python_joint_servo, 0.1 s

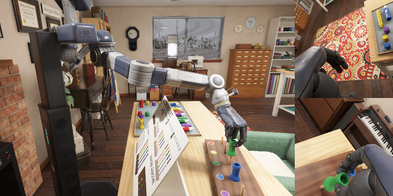R joints 90 79 -94 46 47 -67 77, 267 -807 132, -1 -1 -100, -32 -95 1, 18, tips 14 28 124, 24 60 125, 6 62 126, -10 43 56, -22 42 51. L joints 64 71 -52 115 73 -97 17, 442 249 332, 0 0 -100, -94 34 0, 49, tips 15 -15 124, 24 -79 125, 6 -79 125, -10 -40 66, -22 -39 59. Torso joints 675. Base. Camera -404 -1007 496, 68 68 -29, 71 -71 -1
right.servo_j([1.570, 1.382, -1.641, 0.806, 0.829, -1.176, 1.338])
right.gripper.move(0.018)
right.move_thumb(0.014, 0.028, 0.124)
right.move_index(0.024, 0.060, 0.125)
right.move_middle(0.006, 0.062, 0.126)
right.move_ring(-0.010, 0.043, 0.056)
right.move_little(-0.022, 0.042, 0.051)
left.servo_j([1.119, 1.247, -0.905, 2.004, 1.271, -1.686, 0.296])
left.gripper.move(0.049)
left.move_thumb(0.015, -0.015, 0.124)
left.move_index(0.024, -0.079, 0.125)
left.move_middle(0.006, -0.079, 0.125)
left.move_ring(-0.010, -0.040, 0.066)
left.move_little(-0.022, -0.039, 0.059)
torso.move(0.675)
base.move(0.000, 0.000, 0.000)

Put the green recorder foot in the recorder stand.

right.servo_j([1.567, 1.377, -1.642, 0.804, 0.824, -1.173, 1.342])
right.gripper.move(0.003)
right.move_thumb(0.016, 0.045, 0.119)
right.move_index(0.022, 0.052, 0.123)
right.move_middle(0.005, 0.053, 0.122)
right.move_little(-0.021, 0.041, 0.051)
left.gripper.move(0.050)
left.move_index(0.024, -0.080, 0.125)
left.move_middle(0.007, -0.079, 0.125)
left.move_little(-0.021, -0.039, 0.059)
